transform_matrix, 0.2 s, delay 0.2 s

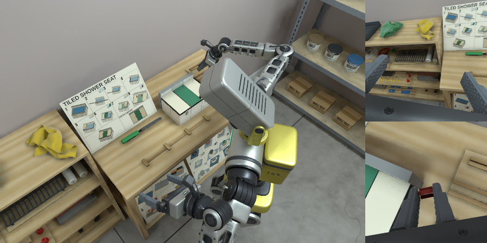R 349 -539 158, 56 2 -83, 3 -100 0, 21. L 297 304 430, 89 -28 -37, -42 -81 -41, 110. Base. Camera 143 596 1196, 15 -57 -80, -96 -26 0
right matrix: 0.829 0.032 0.559 0.349 0.028 -0.999 0.016 -0.539 0.559 0.002 -0.829 0.158; gripper: 0.021
left matrix: 0.186 -0.421 0.888 0.297 -0.515 -0.811 -0.277 0.304 0.837 -0.406 -0.368 0.430; gripper: 0.110
base: 0.000 0.000 0.000

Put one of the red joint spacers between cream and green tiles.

right matrix: 0.784 0.328 0.527 0.344 0.273 -0.945 0.181 -0.477 0.557 0.003 -0.830 0.168; gripper: 0.000
